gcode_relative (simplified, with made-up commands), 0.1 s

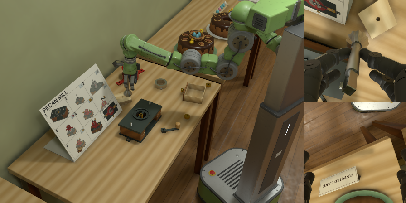R 341 -186 987, 0 0 -100, 0 100 0, 126, tips 18 -74 147, 18 74 147, -18 74 147, -18 -74 147. L 463 540 985, 1 1 -100, 69 -72 0, 9, tips 18 12 146, 18 -13 148, -18 -31 146, -18 31 146. Base. Camera -741 1335 2078, 60 -47 -64, -61 -79 1

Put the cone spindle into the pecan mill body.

T2 G91 G1 X-27.5 Y3.7 Z7.4 A0.0 B-0.1 C3.1 S0.0
